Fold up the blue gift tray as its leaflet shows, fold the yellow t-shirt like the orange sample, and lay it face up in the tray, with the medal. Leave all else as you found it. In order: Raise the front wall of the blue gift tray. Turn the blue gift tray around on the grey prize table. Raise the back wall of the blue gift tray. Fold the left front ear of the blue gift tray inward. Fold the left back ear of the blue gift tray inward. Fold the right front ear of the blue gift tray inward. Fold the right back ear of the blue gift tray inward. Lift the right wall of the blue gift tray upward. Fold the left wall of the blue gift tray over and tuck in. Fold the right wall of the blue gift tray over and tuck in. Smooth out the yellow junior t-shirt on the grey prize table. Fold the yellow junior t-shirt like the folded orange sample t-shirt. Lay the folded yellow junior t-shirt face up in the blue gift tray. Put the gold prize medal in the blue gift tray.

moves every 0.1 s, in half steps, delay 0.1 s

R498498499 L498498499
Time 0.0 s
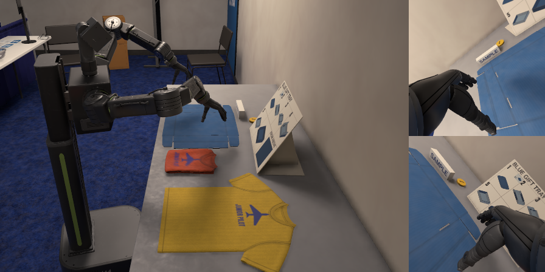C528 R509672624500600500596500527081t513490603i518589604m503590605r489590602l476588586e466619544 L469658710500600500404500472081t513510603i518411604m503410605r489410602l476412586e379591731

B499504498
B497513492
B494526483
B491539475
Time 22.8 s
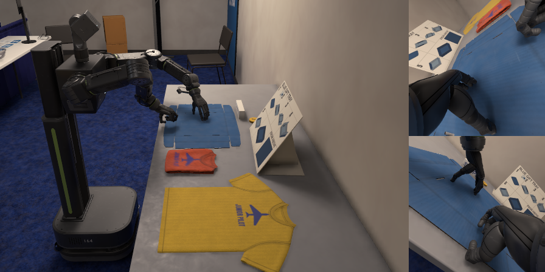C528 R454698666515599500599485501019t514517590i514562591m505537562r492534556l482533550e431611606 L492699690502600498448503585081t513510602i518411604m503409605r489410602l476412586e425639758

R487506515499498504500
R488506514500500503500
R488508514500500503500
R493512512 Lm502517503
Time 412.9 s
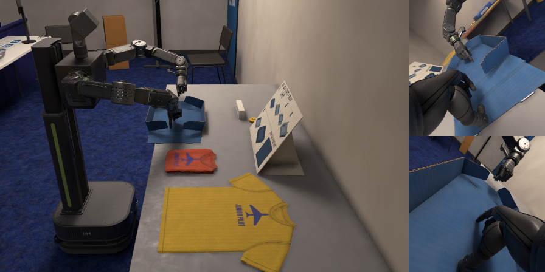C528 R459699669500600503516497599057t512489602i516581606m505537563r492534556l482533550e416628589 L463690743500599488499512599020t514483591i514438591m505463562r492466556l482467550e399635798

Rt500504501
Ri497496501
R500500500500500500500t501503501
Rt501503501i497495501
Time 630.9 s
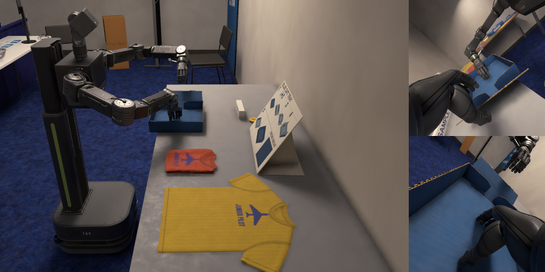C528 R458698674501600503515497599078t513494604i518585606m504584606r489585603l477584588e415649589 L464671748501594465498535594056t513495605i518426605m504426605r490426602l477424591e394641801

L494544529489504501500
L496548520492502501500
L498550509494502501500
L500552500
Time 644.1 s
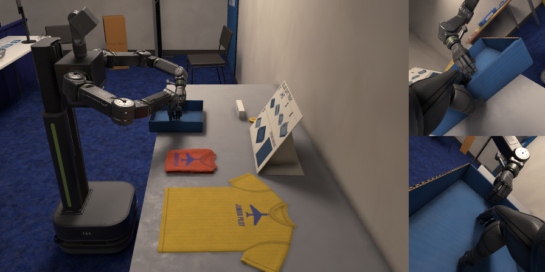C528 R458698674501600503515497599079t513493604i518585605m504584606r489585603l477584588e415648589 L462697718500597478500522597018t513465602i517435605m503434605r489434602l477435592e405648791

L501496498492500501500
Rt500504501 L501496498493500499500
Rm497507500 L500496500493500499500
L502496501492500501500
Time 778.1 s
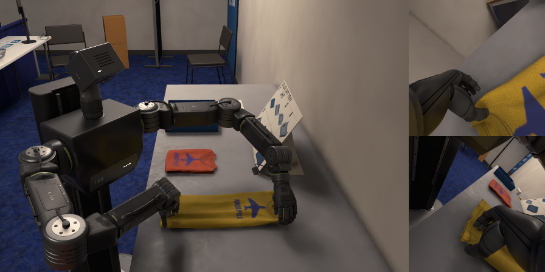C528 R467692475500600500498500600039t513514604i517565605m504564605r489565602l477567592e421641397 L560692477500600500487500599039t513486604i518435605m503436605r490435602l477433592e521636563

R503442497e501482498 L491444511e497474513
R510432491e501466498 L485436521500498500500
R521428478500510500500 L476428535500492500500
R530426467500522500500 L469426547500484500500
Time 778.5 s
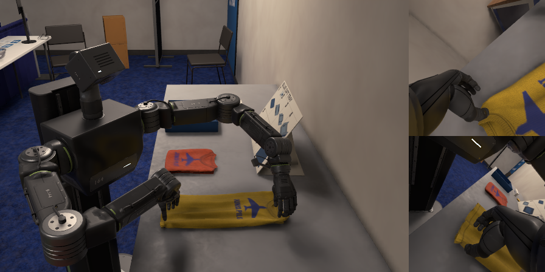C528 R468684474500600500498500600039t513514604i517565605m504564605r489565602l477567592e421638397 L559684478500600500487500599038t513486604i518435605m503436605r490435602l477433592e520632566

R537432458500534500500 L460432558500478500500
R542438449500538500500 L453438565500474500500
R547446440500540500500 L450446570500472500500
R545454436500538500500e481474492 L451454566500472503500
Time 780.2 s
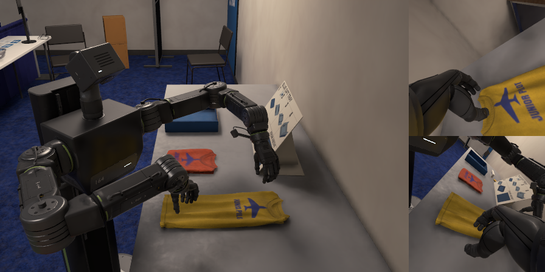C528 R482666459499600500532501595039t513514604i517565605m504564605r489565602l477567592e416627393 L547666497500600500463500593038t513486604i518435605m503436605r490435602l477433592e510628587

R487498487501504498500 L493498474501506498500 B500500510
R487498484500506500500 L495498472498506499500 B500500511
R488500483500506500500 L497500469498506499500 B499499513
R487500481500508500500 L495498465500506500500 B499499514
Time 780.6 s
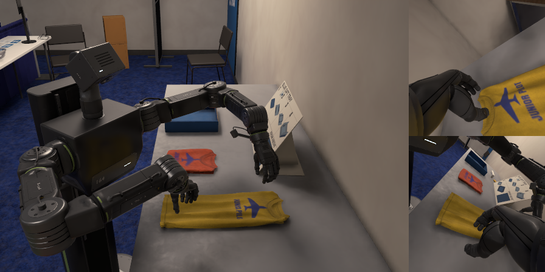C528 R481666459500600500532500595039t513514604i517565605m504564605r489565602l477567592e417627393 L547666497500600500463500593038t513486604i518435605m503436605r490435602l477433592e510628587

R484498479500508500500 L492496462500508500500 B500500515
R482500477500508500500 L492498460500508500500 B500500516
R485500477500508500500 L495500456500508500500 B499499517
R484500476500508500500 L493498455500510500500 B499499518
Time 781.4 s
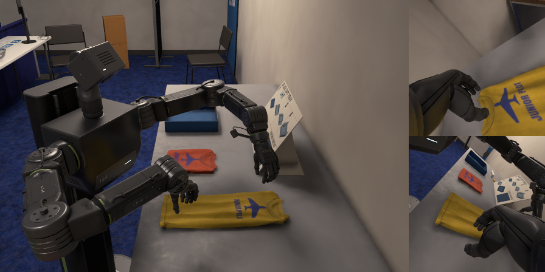C528 R481666459500600500532500595039t513514604i517565605m504564605r489565602l477567592e419628390 L546666497500600500463500593038t513486604i518435605m503436605r490435602l477433592e508626587

R479500469500512500500 L492498444500510500500 B499499522
R479500469500512500500 L493498442500512500500 B499499523
R477500468500512500500 L492498441498512499500 B499499523
R477498468500512500500 L492498441498512499500 B499499524
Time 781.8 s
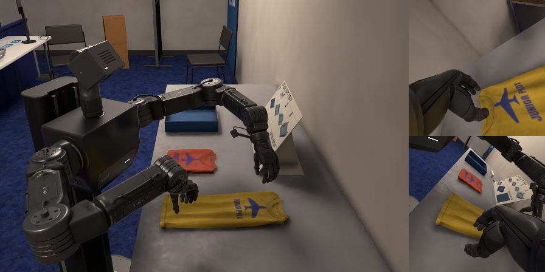C528 R481666459500600500532500595039t513514604i517565605m504564605r489565602l477567592e420628388 L546666497500600500463500593038t513486604i518435605m503436605r490435602l477433592e506624585

R476498467500512500500 L491498438500512497500 B499499524
R476498467500512500500 L491500438501512498500 B499499525
R476500467500512500500e455494486 L491500435500512500500 B499499525
R477500465499512502500e456496487 L490498437500512500500e518496444 B499499525
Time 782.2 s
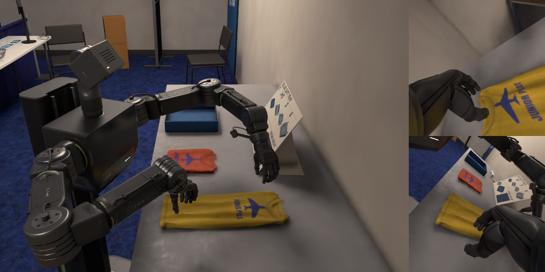C528 R481666459500600500532500595039t513514604i517565605m504564605r489565602l477567592e421628387 L546666497500600501463499593038t513486604i518435605m503436605r490435602l477433592e504624584

R476498467499512502500 L490498437498514499500e516496446 B499499525
R476498467500512500500 L490498437498514499500e516494443 B499499525
R476498467500512500500 L493498437498512499500 B499498525
R477500465500514500500 L493498437500512500500 B499498525
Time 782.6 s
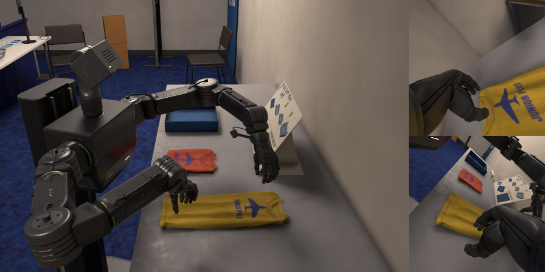C528 R481666459500600500532500595039t513514604i517565605m504564605r489565602l477567592e422628385 L546666496500600500464500593038t513486604i518435605m503436605r490435602l477433592e501623582

R477500465500514500500 L493498437500512500500 B499499525
R476500467500512500500 L490500437498512499500 B499499525
R476498470499512502500 L490498440498512499500 B499499524
R476498470499512502500 L492498441498512499500 B499499524
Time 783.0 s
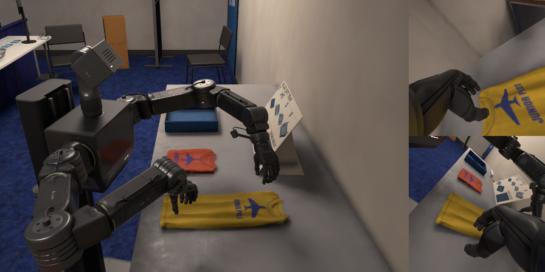C528 R481666458500600500533500595039t513514604i517565605m504564605r489565602l477567592e422629384 L546666496500600500464500593038t513486604i518435605m503436605r490435602l477433592e499624580

R479498469500512500500 L492498441500512500500 B499499523
R479500469500512500500 L492500444500512500500 B499499523
R480500471500510500500 L491500445500510500500 B499499522
R479500472500510500500 L491500448498510499500e508502452 B499499521
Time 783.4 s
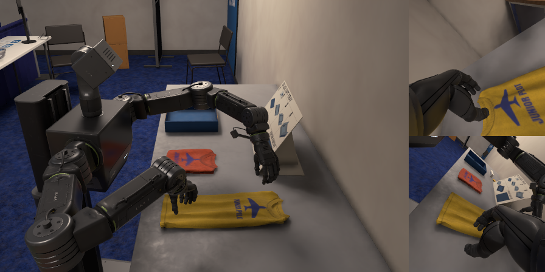C528 R481666458500600500533500594039t513514604i517565605m504564605r489565602l477567592e423630383 L546666495500600501464499593038t513486604i518435605m503436605r490435602l477433592e495625577

R479498475500510500500 L493498450498510499500e508496450 B500499521
R479498475500510500500 L494498451498510499500e507498451 B500499520
R482498477499510502500 L494498454498510499500e507504454 B499499519
R482498477497510500500 L493500455500510500500 B499499518
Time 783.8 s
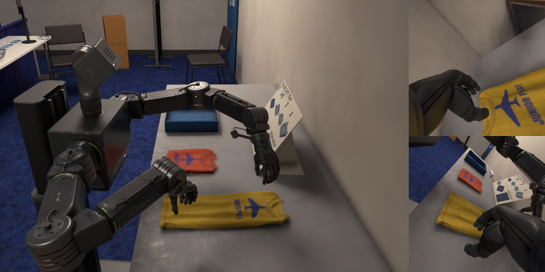C528 R481666458500600500533500594039t513514604i517565605m504564605r489565602l477567592e423631383 L546666495500600500464500593038t513486604i518435605m503436605r490435602l477433592e493625575

R482498477498508499500 L490498458500508500500 B499500517
R484500479500508500500 L494498461500508500500 B499500515
R486500483500506500500 L495498465498506499500 B499499514
R487498484500506500500 L494498466500506497500 B500499514
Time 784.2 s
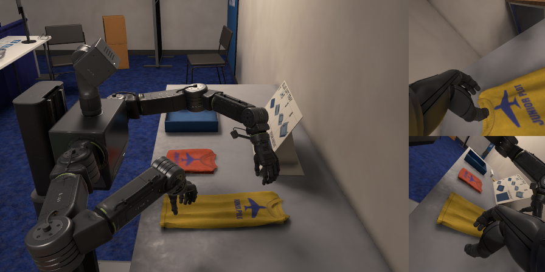C528 R480666458500600500533500594039t513514604i517565605m504564605r489565602l477567592e423632383 L546666494500600500465500594038t513486604i518435605m503436605r490435602l477433592e490626572

R487498484500506500500 L494500469500506497500 B500499513
R489498485500506500500 L495500475500506500500 B500500511
R489498488500506500500 L495498478500506500500 B499500510
R489498491 L495498481 B499500508
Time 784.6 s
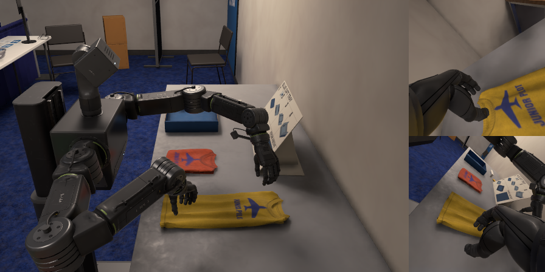C528 R481666458500600500533500594039t513514604i517565605m504564605r489565602l477567592e423632383 L546666494500600500465500594038t513486604i518435605m503436605r490435602l477433592e489626571

R491498492500504500500 L496498483498504499500 B500499507
R492500494 L496498486 B500499506
R497500495 L498500490500502500500 B500500504
R496500499499502502500 L497500495 B500500503
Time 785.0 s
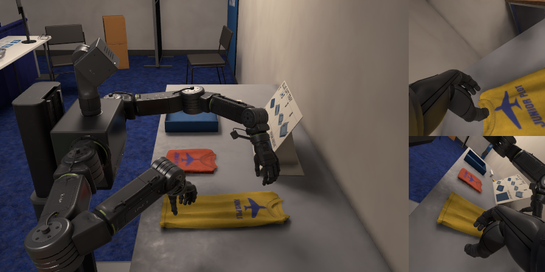C528 R480666457500600500533500594039t513514604i517565605m504564605r489565602l477567592e422633383 L546666494500600500465500594038t513486604i518435605m503436605r490435602l477433592e488627569

R494498501 L494498498
hold
hold
R499498502 L499498502
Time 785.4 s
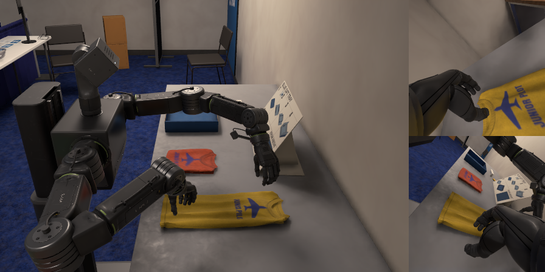C528 R480666457499600500534500594039t513514604i517565605m504564605r489565602l477567592e423633383 L546666494500600500465500594038t513486604i518435605m503436605r490435602l477433592e488627569

hold
hold
hold
R528502507500508500500 L501504511500490500500
R558506512500518500500 L503508521500482500500
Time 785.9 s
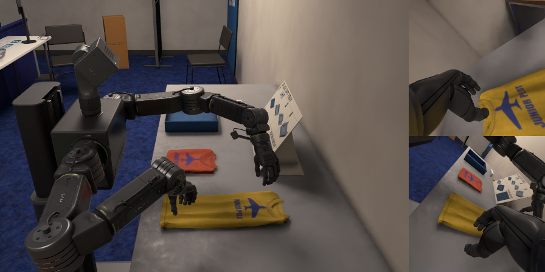C528 R481666457499600500535500594039t513514604i517565605m504564605r489565602l477567592e424633383 L546666494500600500464500593038t513486604i518435605m503436605r490435602l477433592e488627569

R581510515500524500500 L507512529500474500500
R587510515498528499500 L508512530498472499500
R587510515500528497500 L508512530498472499500
R587510515500528497500 L507512529500472500500
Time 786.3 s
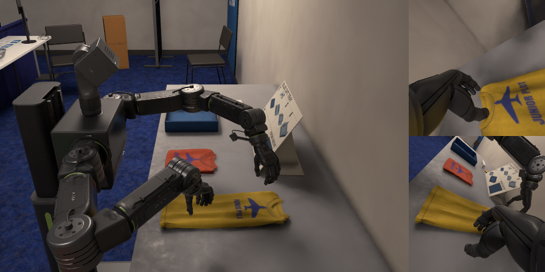C528 R494668460499600500547501588039t513514604i517565605m504564605r489565602l477567592e432632385 L548669498500600500451500587038t513486604i518435605m503436605r490435602l477433592e487626573

R587510515500526497500 L507512529500474500500
R588510516500528497500 L507512529500472500500
R588510516500528497500e564490530 L507512529500472500500
R587510518500528497500e563492531 L508512530500472500500e496488515
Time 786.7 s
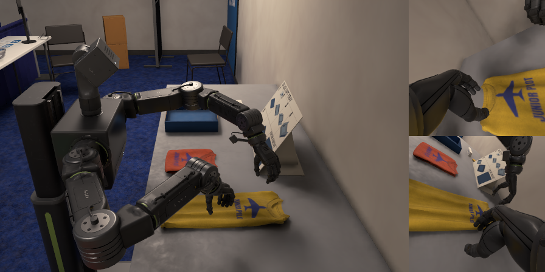C528 R511670462499600500562501578039t513514604i517565605m504564605r489565602l477567592e446632390 L550671503500600500435500576038t513486604i518435605m503436605r490435602l477433592e486625578

R587508515500526497500 L508512530500474500500
R587508515500526497500 L508512528500474500500
R584514521500526497500 L508520525500472500500
R582520527500526497500 L509524523500472500500
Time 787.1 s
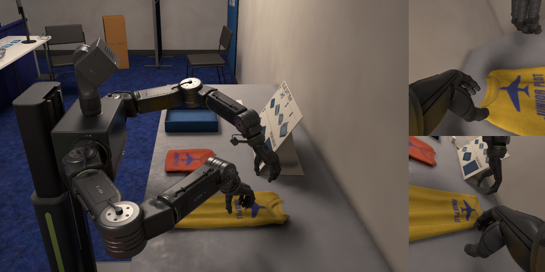C528 R527672465499600500573501568039t513514604i517565605m504564605r489565602l477567592e457631396 L552674508500600500424500565038t513486604i518435605m503436605r490435602l477433592e486623581

R578524534500524497500 L511528522500472500500
R576526537500522497500 L510528519500472500500
R576528540500522497500e561506555 L510528519500472500500
R576528540500522497500e559506560 L512530517498474499500
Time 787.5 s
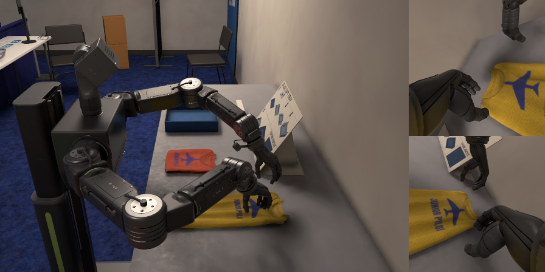C528 R539676470499600500581500559039t513514604i517565605m504564605r489565602l477567592e465632402 L553679511500600500415500553038t513486604i518435605m503436605r490435602l477433592e486623581

R576528540498522499500e560502568 L511534515498478499500
R573532537498520499500 L511540509500482500500
R564540535500518497500 L510544500e505522478
R550552531500512497500 L508548496
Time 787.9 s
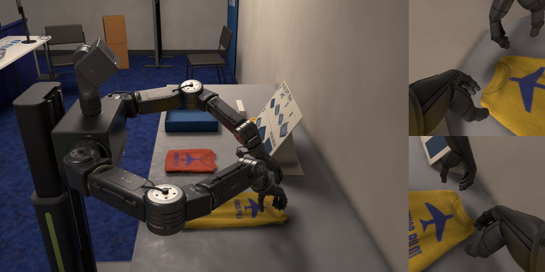C528 R553683477499600500588501547039t513514604i517565605m504564605r489565602l477567592e477633416 L556686513499600500409500541038t513486604i518435605m503436605r490435602l477433592e486626579

R530568520500508497500 L505554494
R515574513 L500554497
R505556507 L498538499
hold
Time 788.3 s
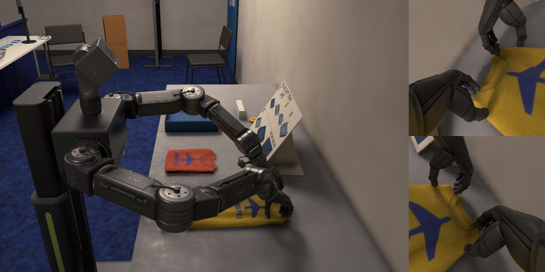C528 R558694480499600500590500544039t513514604i517565605m504564605r489565602l477567592e480639421 L557695512499600500409499540038t513486604i518435605m503436605r490435602l477433592e487631576

hold
hold
R497500500
hold
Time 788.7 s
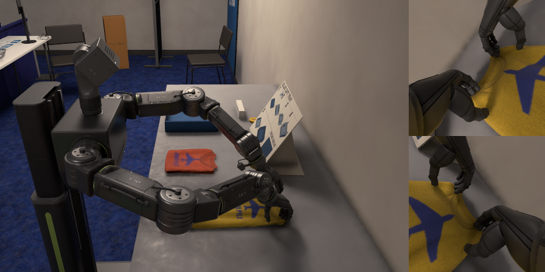C528 R558695480500600500590500544039t513514604i517565605m504564605r489565602l477567592e480639421 L557696512500600500409500540038t513486604i518435605m503436605r490435602l477433592e487631576

hold
L497498503
L496498505
R497498503
hold
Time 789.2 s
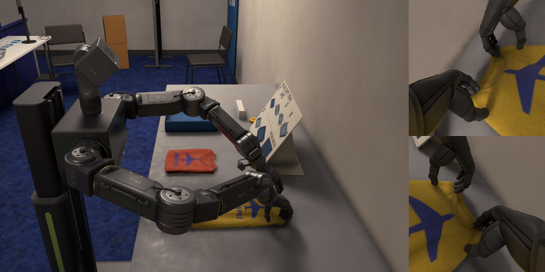C528 R558696480500600500590500544039t513514604i517565605m504564605r489565602l477567592e480639421 L557696512500600500409500540038t513486604i518435605m503436605r490435602l477433592e487631577

hold
hold
L497500500
R497502500 L497502500
R497506500 L497506500
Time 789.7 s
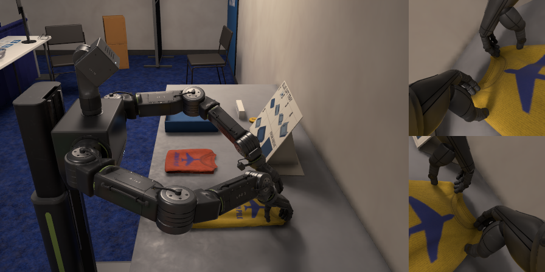C528 R558696480500600500590500544039t513514604i517565605m504564605r489565602l477567592e480639421 L557696512500600500409500540038t513486604i518435605m503436605r490435602l477433592e487631577

R497508500 L497506503
R497508500 L497508503
R499508502 L497506503
R499508502 L497506500
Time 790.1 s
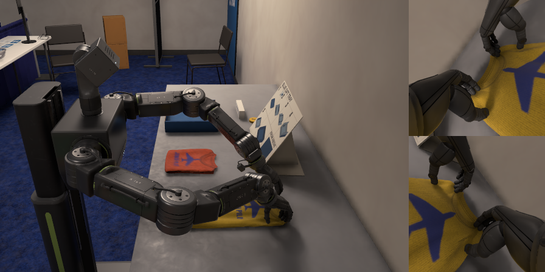C528 R558697480500600500590500544039t513514604i517565605m504564605r489565602l477567592e480640421 L557697513500600500409500540038t513486604i518435605m503436605r490435602l477433592e487632577

R499508502 L497506500
R497508500 L497508500
R497508500 L499508502
R497508500 L499508502
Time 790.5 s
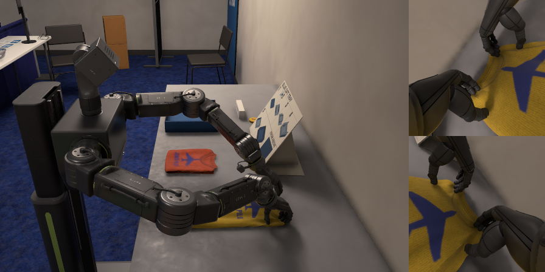C528 R558698480501600500590499544038t513514604i517565605m504564605r489565602l477567592e480641422 L557698512500600500409500540038t512486604i518435605m503436605r490435602l477433592e487633576

Lm500500501
R499508502m500501501
Ri501500501
Rt499501501 Lt501500501i500501500
hold
Rm499502501
Lm500499500
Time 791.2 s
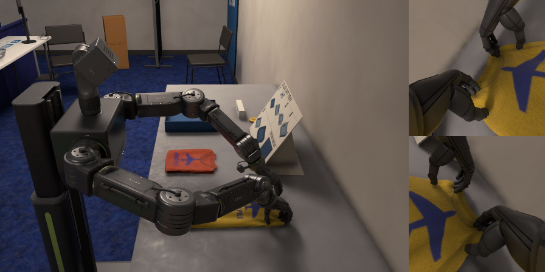C528 R558698480501600500590499544038t512514605i518564606m503564605r489565602l477567592e480641422 L557698512500600500409500540038t512486605i518436605m503436605r490435602l477433592e487633576

Rt500505500i500496500m500498501r500498500l500499500 Lt501497500i500503500m500503500r500503500l500503500
R494508501t500507499i500493499m500495500r500495500l500497500 L497508500t500495500i500505500m500505500r500505500l500505500
R493508499 L494508501t500494500i500505500m500505500r500505500
R490508500t500506500i500494500m500495500r500496500l500496500 L492506501i500506500m500505500r500505500l500505500
Ri500495500m500496500r500496500l500497500 L492506501t501494500i500506500m500505500r500505500l500505500
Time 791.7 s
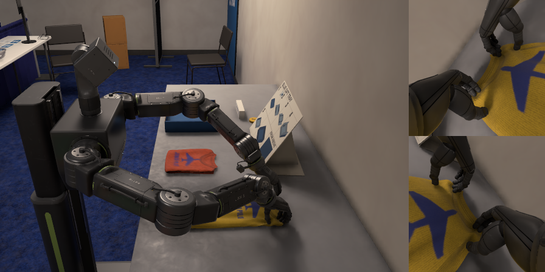C528 R557698480501600500590499544028t512519605i518559605m503560605r490561602l477564592e480641422 L556698512499600500409500540031t511483605i518440605m503440605r490440602l477438592e487633576

R490508500t500504500i500495500m500496500r500496500l500496500 L492506501t501494500i500506500m500505500r500505500l500505500
R490508500t501506500i500494500m500496501r500496500l500496500 L492506501t502494500i500506500m500505500r500505500l500505500
R490508500i500495500m500496501r500496500l500496500 L492506501t502493500i500506500m500505500r500505500l500505500
R490508500t501506500i500494500m500495501r500496500l500495500 L492506501t502494500i500507500m500505500r500506500l500505500
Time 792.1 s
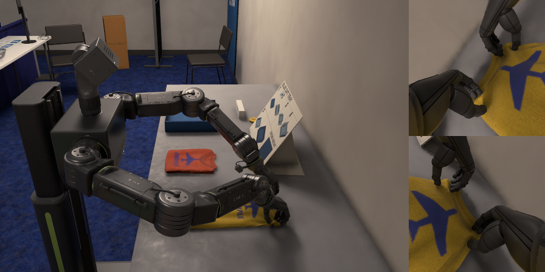C528 R556698480501600500590499544019t512524605i518555606m503555605r490556602l477559592e480641421 L555698512500600500409500540020t511479605i518447606m503446605r490446602l477444592e487632577

R490508500t500507500i500493500m500495500r500496500l500495500 L492506501t502493500i500507500m500505500r500506500l500505500
R490508500t500507499i500493499m500494499r500496500l500495500 L492506501t501493499i500508499m500505499r500506500l500505500
Rt500508499i500492499m500494499r500496500l500494500 Lt501492500i500509499m500506500r500506500l500505500
R493508499t500508499i500492499m500495500r500496500l500494500 L493508502t501492499i500508498r500506499l500505500
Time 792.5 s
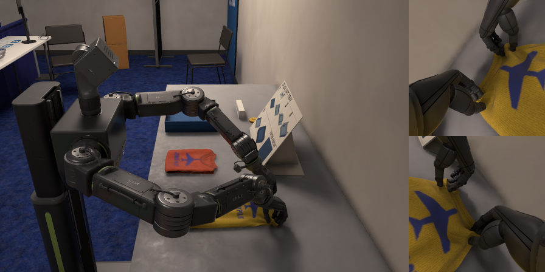C528 R555698481501600500590499544008t512529605i518549606m503549605r490550602l477552592e479641420 L554698512500600500409500541009t511474605i518453606m503452606r489453603l477451592e487632578

R491508498t500503499i500497499m500495500r500496500l500494500 L493508502t502498499i499508498m500506500r500507499l500505500
R490508500m501494500r500496500l500494500 L492508501i499507498m500507499r500506499l500505500
Rm501494500r500495500l500494500 Li499502499m500507499r500505500l500505500
Rt501510497i499494498m500498499r500494500l500495500 Lm500507499l500504500
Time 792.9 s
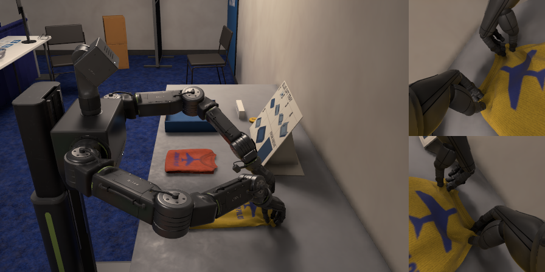C528 R554698481501600500590499544006t513529605i518548606m503545606r489546602l477546592e479641419 L553698512500600500409500541005t512475605i518458606m503456606r489460602l477457592e487632578

Rt502525490i499486495m500495496r500494500 Lt502482494i499509496m501505497
Rt505537480i498480490m501492494 Lt504468487i498516493m501508495
Rt505539476i498477488m501490494 Lt506458477i497521488m501510493
R498508499i497478489 Lm501511493
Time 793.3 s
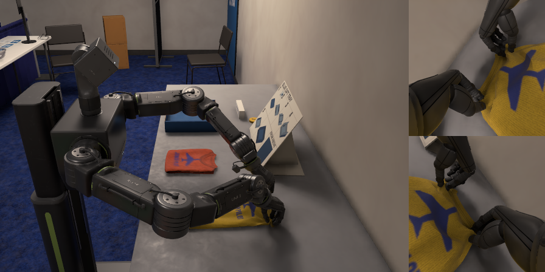C528 R554698481501600500590499544002t513532605i518547606m504545605r489540602l477542592e479641419 L553698512500600500409500541001t512473605i518460605m504458606r489461602l477460592e487632579

Lt506459477
Lm500512493
Li496523487
Rm501489495 Lm501513493
R498506499 L499504504
R497492497499500502500l500499500 L497490503
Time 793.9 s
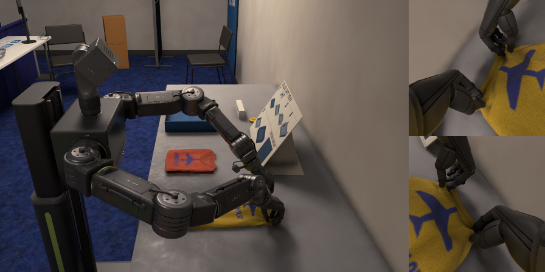C528 R554698481501600500590499544002t513532604i518547606m503545605r489540602l477542592e479641419 L553698512500600500409500541001t512471605i518459605m504457606r489461602l477460592e487632579

R495476496i498477488m501489494 L496474505
R491460495 L492460504500498497500
R488450495 L487452503
R483450499500500497500 L482450503498500496500t506461477
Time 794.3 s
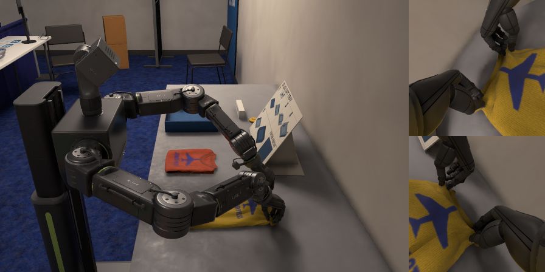C528 R553693480500600500590500544001t513532604i518547606m504545605r489540602l477541592e478638417 L552693512501600500408501540000t512471605i518458605m504458606r489462602l477460592e486628581

R480452499501500496500 L479454503498500496500
R479454501502500494500 L477456502497500495500
R476454501502500494500 L477456502497500495500
R476456501502500494500 L477454502498500493500e492472516
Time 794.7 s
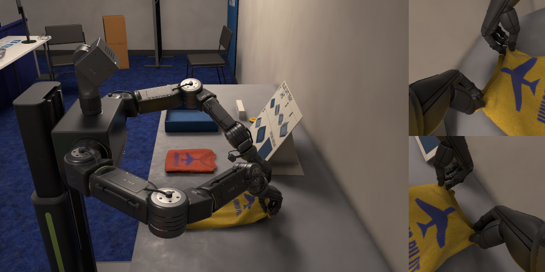C528 R550686480503600501590497544001t513533604i518547606m504545605r489540602l477541592e476636415 L549686513503600498408504540000t512471605i518458605m504458606r489462602l477460592e485625584

R476454501504500493500 L476454501498500493500e490468515
R477456499505500494500 L476454501498500493500
R477454499505500494500 L476456501497500495500
R479454501502500494500e487478487 L477456502497500495500
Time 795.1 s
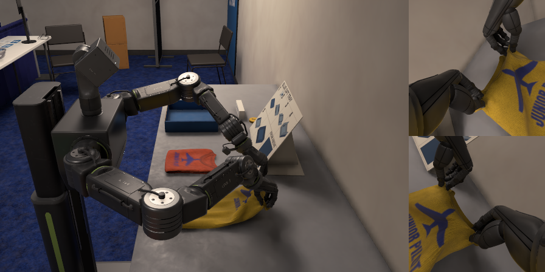C528 R547678480507600503589492544001t513533604i518547606m504545605r489540602l477541592e473634411 L546678512508600497409508540000t512471605i518458605m504458606r489462602l477460592e483620587

R479454501502500494500 L479454503495500493500
R479454501502500494500 L479454501496502492500
R479454501504500493500 L479454501496500492500
R479454501504500493500 L479456501498500493500e490472512
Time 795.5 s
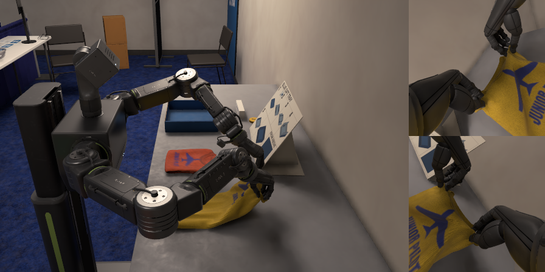C528 R543670480511599505589488544001t513533604i518547606m504546605r489540602l477541592e471630408 L543670513512599495409513540000t512470605i518458605m504457606r489462602l477460592e481617590

R480454499504500493500 L479454501498500493500
R479454501504500493500 L480454502498500493500
R479456501504500493500 L479454503496500492500
R479454501504500493500 L477454502495500493500
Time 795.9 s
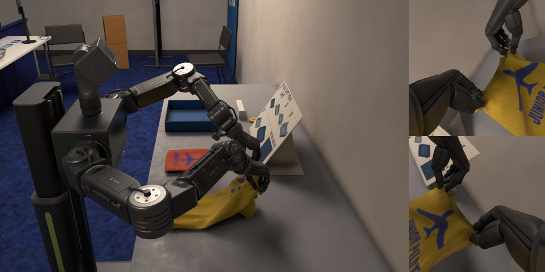C528 R540662479516598508588482543001t513533604i518547606m504546605r489540602l477541592e467627405 L539661512517598493410519539000t512470604i518458606m504457606r489462602l477460592e479611593

R480452502504500493500 L477456502495500493500
R479454501504500493500 L479454501495500493500
R482456500 L480456502498500493500
R486468501503500497500 L486470501
